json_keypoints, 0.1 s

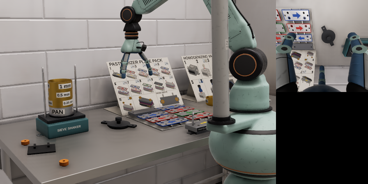R 446 203 247, -1 0 -100, 50 86 0, 142, tips 0 -82 146, 71 41 147, -71 41 146. Base. Camera -772 1049 460, 80 -57 -20, -59 -81 0
{"arm": {"points": [447.3, 202.9, 367.3, 405.2, 133.0, 247.7, 486.8, 273.0, 246.9], "thumb": [0.0, -82.2, 146.3], "index": [71.0, 41.1, 146.7], "middle": [-71.2, 40.9, 146.3]}, "base": [0.0, 0.0, 0.000]}

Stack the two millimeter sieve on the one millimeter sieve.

{"arm": {"points": [453.9, 149.4, 356.4, 411.9, 79.0, 237.1, 493.6, 219.0, 235.8], "thumb": [0.0, -82.5, 146.0], "index": [70.7, 40.5, 145.9], "middle": [-71.5, 41.0, 146.3]}}
